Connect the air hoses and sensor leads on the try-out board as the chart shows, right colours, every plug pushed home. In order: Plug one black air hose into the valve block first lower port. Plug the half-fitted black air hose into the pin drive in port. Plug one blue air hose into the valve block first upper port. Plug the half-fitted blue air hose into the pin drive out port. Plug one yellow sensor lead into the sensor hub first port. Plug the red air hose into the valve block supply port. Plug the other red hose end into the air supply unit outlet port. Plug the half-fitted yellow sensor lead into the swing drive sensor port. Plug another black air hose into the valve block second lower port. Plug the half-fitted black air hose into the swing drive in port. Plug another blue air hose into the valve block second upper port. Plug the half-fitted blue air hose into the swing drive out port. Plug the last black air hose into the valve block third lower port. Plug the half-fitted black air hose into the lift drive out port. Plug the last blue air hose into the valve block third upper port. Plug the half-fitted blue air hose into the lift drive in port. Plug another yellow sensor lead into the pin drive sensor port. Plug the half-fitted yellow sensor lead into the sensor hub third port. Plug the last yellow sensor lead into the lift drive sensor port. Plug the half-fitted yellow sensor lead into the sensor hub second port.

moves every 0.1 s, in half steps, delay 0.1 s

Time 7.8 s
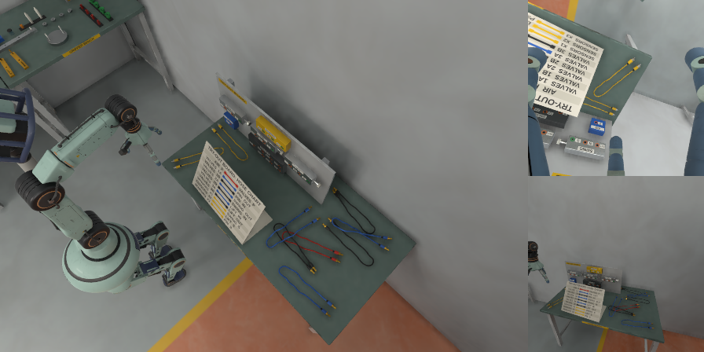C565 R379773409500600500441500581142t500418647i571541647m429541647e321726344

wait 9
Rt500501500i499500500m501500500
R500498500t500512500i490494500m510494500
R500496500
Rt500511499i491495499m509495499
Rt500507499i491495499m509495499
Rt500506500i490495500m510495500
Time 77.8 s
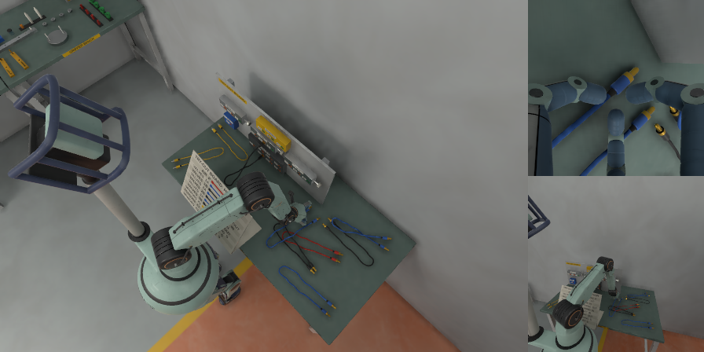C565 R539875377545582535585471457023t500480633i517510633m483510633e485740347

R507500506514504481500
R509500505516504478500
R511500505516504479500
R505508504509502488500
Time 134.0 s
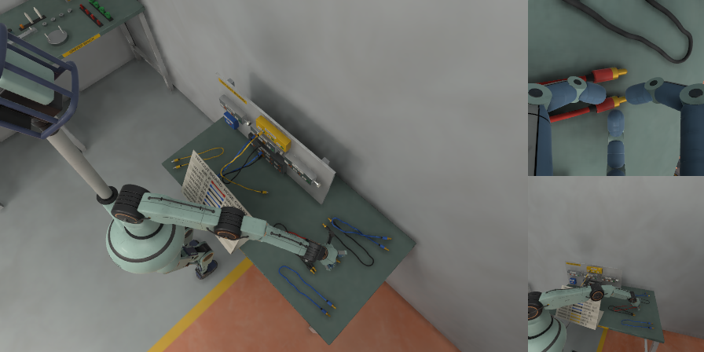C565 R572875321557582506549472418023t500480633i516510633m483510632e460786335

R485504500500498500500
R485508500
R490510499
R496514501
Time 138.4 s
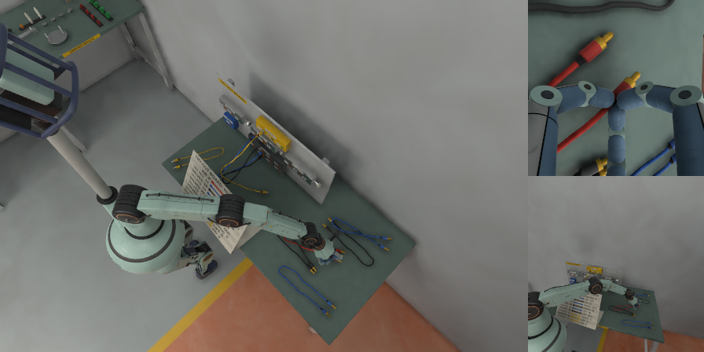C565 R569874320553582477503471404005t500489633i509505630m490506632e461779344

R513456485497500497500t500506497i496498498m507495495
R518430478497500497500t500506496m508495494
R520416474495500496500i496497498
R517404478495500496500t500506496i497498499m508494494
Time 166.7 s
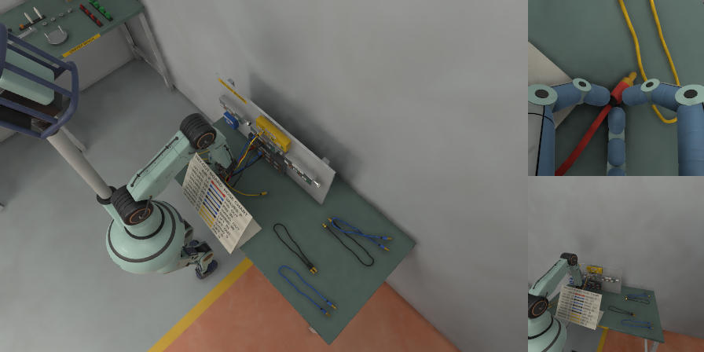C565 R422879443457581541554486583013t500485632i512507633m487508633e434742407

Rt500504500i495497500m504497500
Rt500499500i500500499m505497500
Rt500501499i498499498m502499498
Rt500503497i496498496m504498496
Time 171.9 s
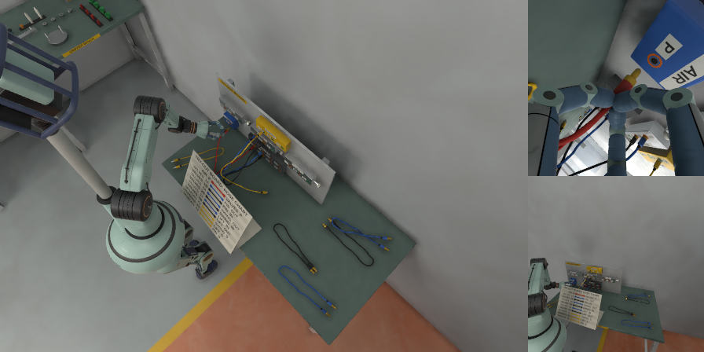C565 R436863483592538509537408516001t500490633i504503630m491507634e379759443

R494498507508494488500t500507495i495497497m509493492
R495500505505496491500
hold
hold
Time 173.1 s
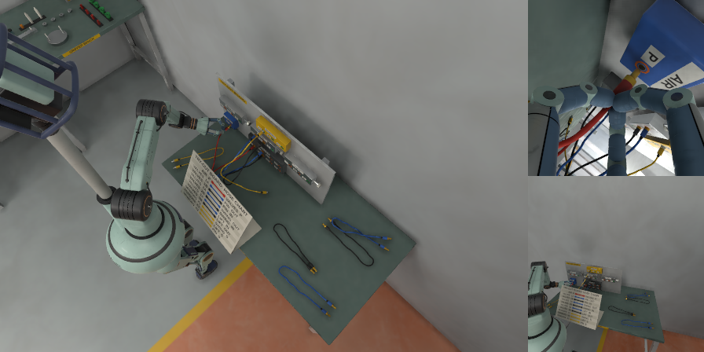C565 R437863487593536497536407507001t500490633i504503630m491507634e379765445

hold
R500498500
R501498502
R505498505498500499500
R508498508
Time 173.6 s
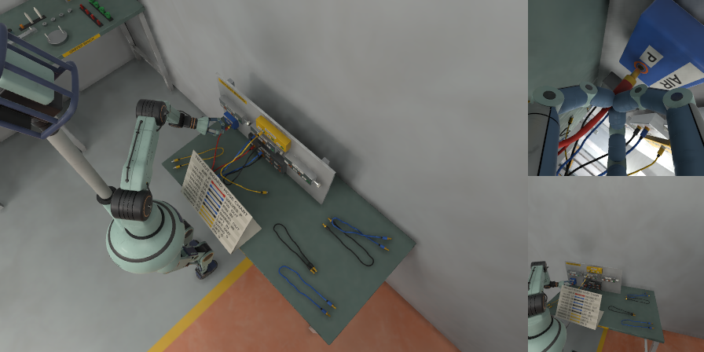C565 R437863488593536497536407507001t500490633i504503630m491507634e379765445

R511500511501498498500
R515500514502496499500
R518500517502496499500t500508494i494496496m510492491
R520500518502496499500t500509494i493496495m512492490
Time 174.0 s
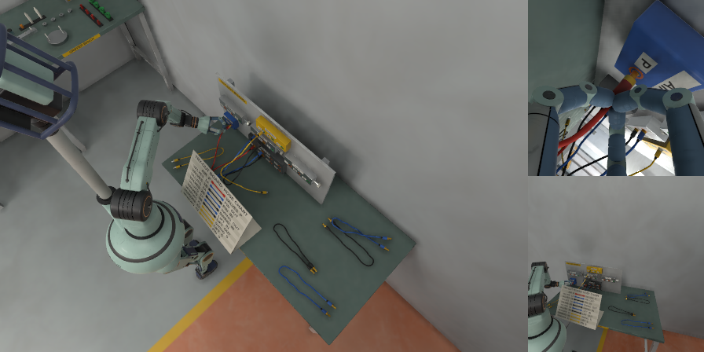C565 R439863490594535499535407508001t500489633i503502630m491506634e380766445

R522500518t500510494i493496495
R522498519m514492490
hold
R518500511501498498500
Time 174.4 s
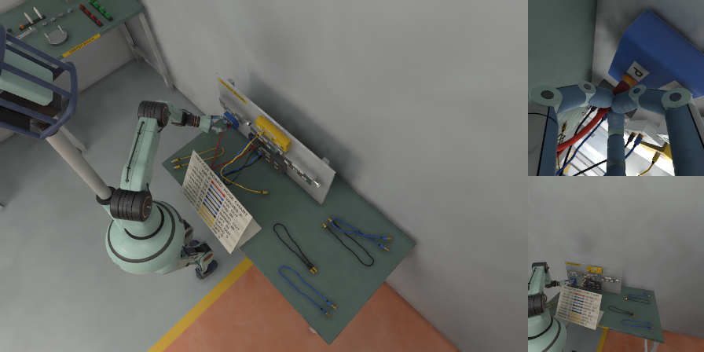C565 R440863491594535500535407508001t500489633i503502629m490506634e381767445

R518500511
hold
R516500511
R509500505
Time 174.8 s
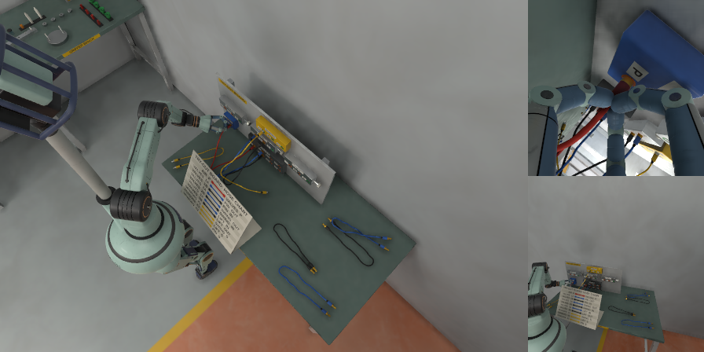C565 R440863491594534500534406508001t500489633i503502629m490505634e381767445

R502498501
R501498498
R499498498
Rt500506495i498499497m508495492
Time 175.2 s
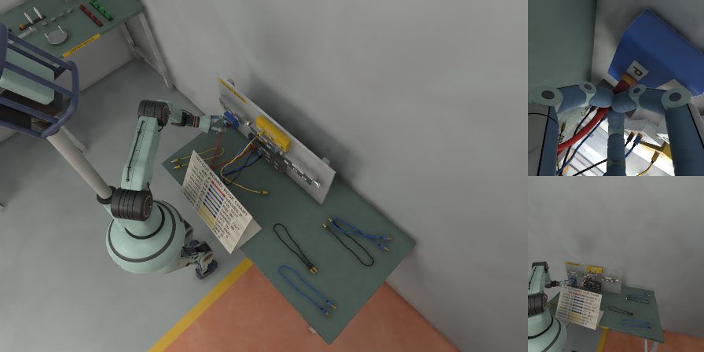C565 R440862491594534501534406508001t500489634i503502630m491506635e380766445

R501500498t500498498i507504501m499500496
Rt500492500i513507502m493503498
Rt500491500i512507503m492504499
Ri510506503m492504501
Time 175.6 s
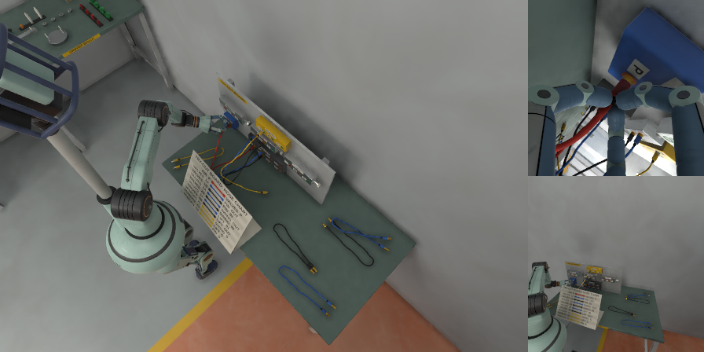C565 R440862491594534501534406508015t500483633i513507632m486508632e380766445

Ri504503501m496502501
Rm499501500
hold
R494496500
R487494503t500501500
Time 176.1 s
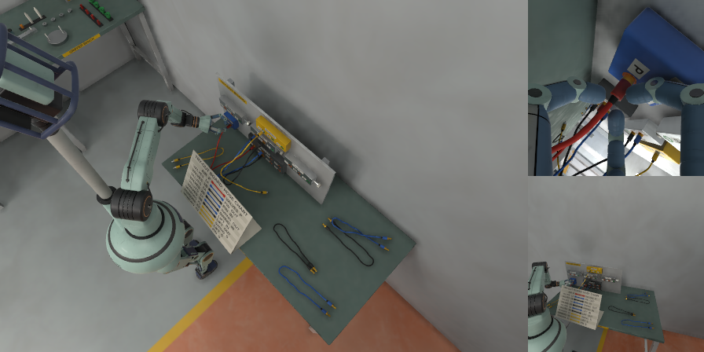C565 R439862491594534501534406508023t500480633i517510633m483510632e380766445

R478490506
R471486508
R465484507
R468486504
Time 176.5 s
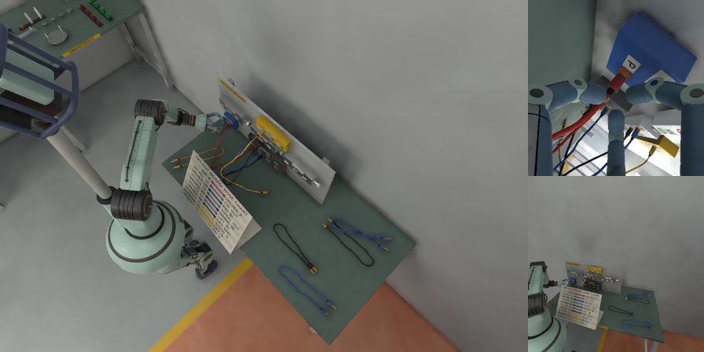C565 R432859492594534501534406508023t500481633i517510633m483510632e376764445

R481490503
R494496500
hold
hold
R493484494498502506500
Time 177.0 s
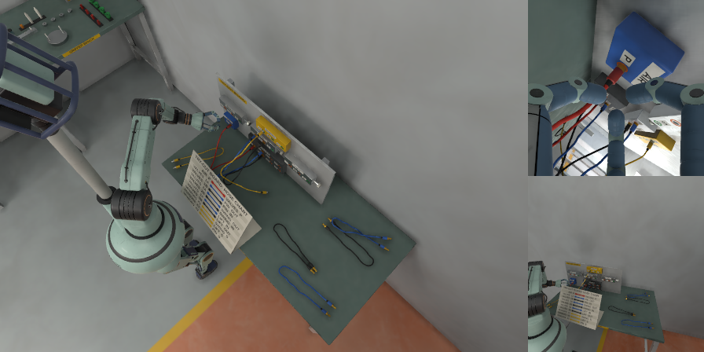C565 R431858492594534501534406508023t500481633i517510633m483510632e374763445

R489466487495502511500
R490450470485500519500
R494446453473498524500
R505448435461496527500
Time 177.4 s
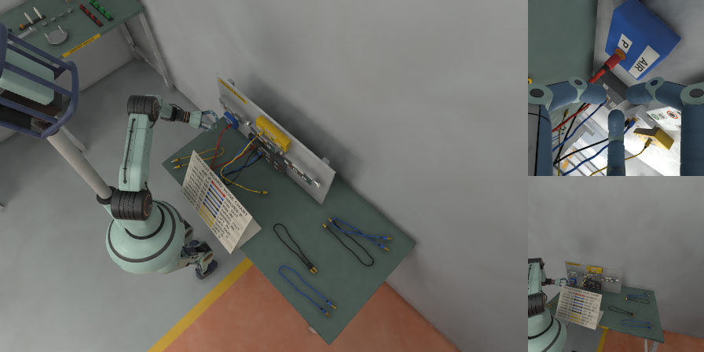C565 R429850488590543498543411515023t500481633i517510633m483510632e375747440

R517454422451492528500
R528458414446488529500
R531460411448488529500
R533458412453488528500
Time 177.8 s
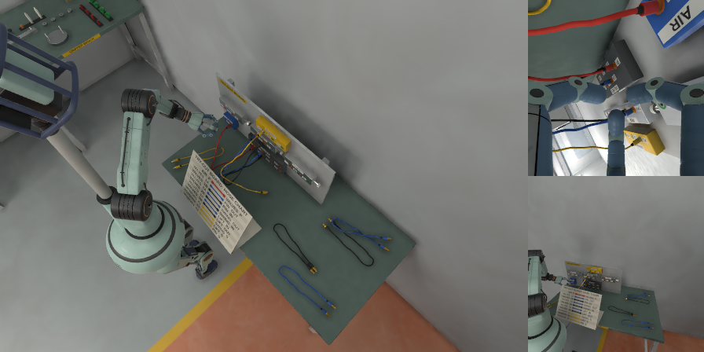C565 R433840468579559485558436551023t500481633i517510633m483510632e382730429

R533452412457490528500
R532446413463492527500
R530442415469492529500
R527442416472492527500
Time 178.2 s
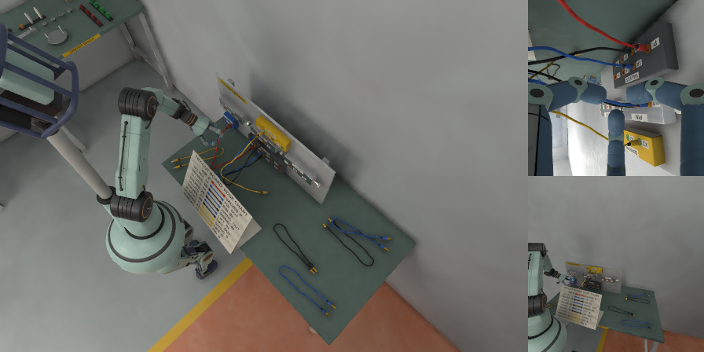C565 R439829449568569474562465570023t500481633i517510633m483510632e388715415

R525442416474492526500
R528444414474488526500
R530448413474482526500
R535456410470474525500
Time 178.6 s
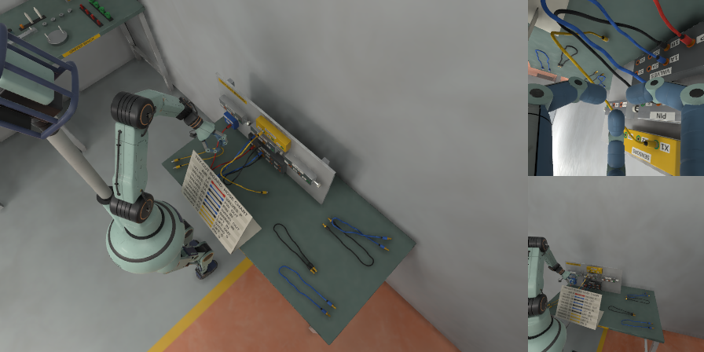C565 R444818433558575468560488579023t500481633i517510633m483510632e390703398

R541468412464468525500
R548482416460460524500
R553494421456452523500
R557504431455446521500
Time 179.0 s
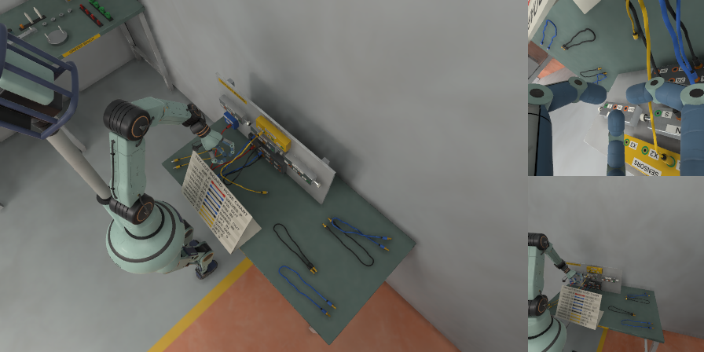C565 R455812412554576462530525592023t500481633i517510633m483510632e392698387

R558514439453444520500
R558526450455444521500
R562536455457442521500
R563546466461442522500
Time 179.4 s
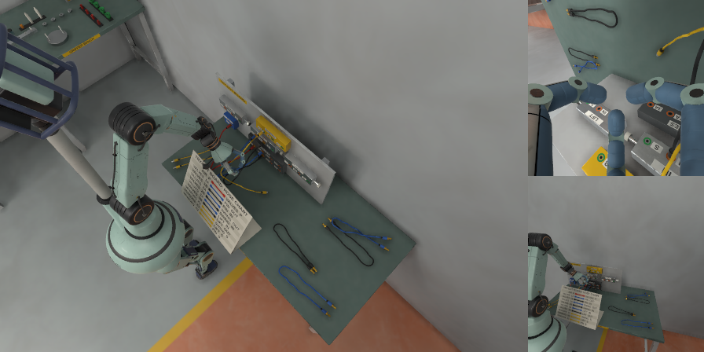C565 R467816401558572462490553584023t500481633i517510633m483510632e399700386

R563556474463442523500
R563568482469440523500
R558580491477442523500
R552588498483446524500
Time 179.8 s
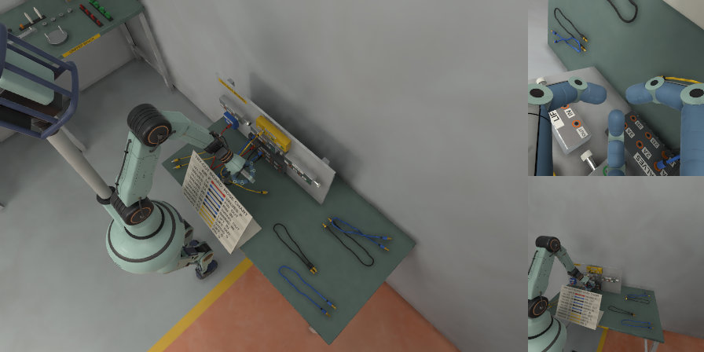C565 R480830396560574469448565555023t500481633i517510633m483510632e411708389

R546594505489448524500
R537600508493448525500
R526600511495450526500
R512594516495450526500
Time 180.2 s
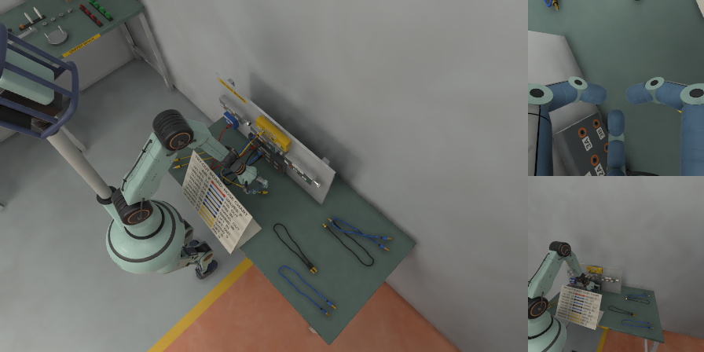C565 R489850397554583485421556524023t500481633i517510633m483510632e427719390

R501584519494452521500
R495568519492456514500
R492554521491462510500
R491534516494472507500
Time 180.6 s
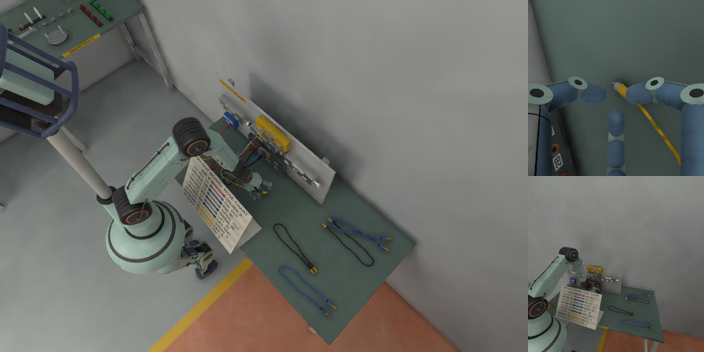C565 R488868401545589497411544489023t500481633i517510633m483510632e435729392

R494520513496480505500
R498510508498488501500
hold
hold
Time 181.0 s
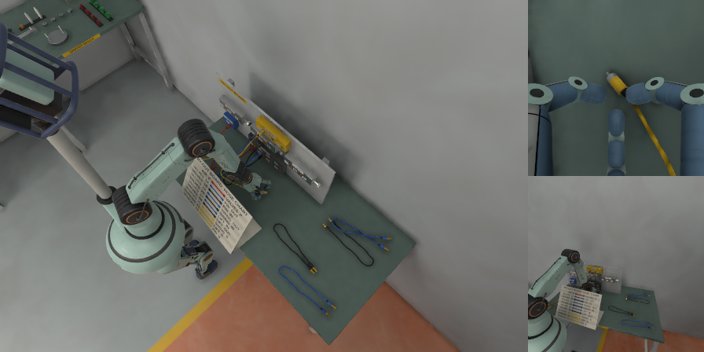C565 R487871403543590499412542479023t500481633i517510633m483510632e436731393

hold
R503504497501500504500
R505510495500500508500
R505516495500500506500
